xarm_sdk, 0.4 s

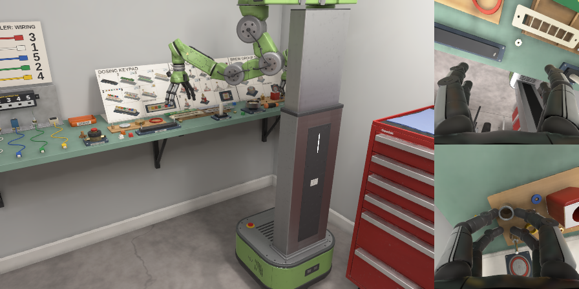R 505 -409 886, 0 0 -100, 26 96 0, 23, tips 18 -20 146, 18 20 146, -18 13 144, -18 -13 144. L 357 428 987, -1 0 -100, 29 -96 0, 126, tips 18 74 147, 18 -74 147, -18 -74 147, -18 74 147. Base. Camera -1150 1086 1407, 80 -46 -38, -50 -86 -1
right.set_servo_cartesian([504.8, -408.7, 885.9, -180.0, 0.1, 164.7])
right.set_gripper_position(155)
right.move_thumb(18.4, -19.5, 146.1)
right.move_index(18.4, 19.5, 145.9)
right.move_middle(-18.4, 13.3, 144.2)
right.move_ring(-18.4, -13.3, 144.2)
left.set_servo_cartesian([356.6, 427.7, 987.5, -179.8, 0.3, 17.0])
left.set_gripper_position(850)
left.move_thumb(18.4, 74.0, 146.6)
left.move_index(18.4, -74.1, 146.5)
left.move_middle(-18.4, -74.1, 146.5)
left.move_ring(-18.4, 74.1, 146.5)
base.move(0.0, 0.0, 0.0)

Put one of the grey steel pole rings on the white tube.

right.set_servo_cartesian([503.5, -396.7, 953.2, -180.0, -0.2, 165.7])
right.set_gripper_position(56)
right.move_thumb(18.4, -14.5, 144.6)
right.move_index(18.4, 12.2, 143.9)
right.move_middle(-18.4, 11.9, 143.8)
right.move_ring(-18.4, -11.8, 143.8)
left.set_servo_cartesian([356.5, 427.8, 987.5, -179.8, 0.3, 17.0])
base.move(0.0, -0.1, 0.0)
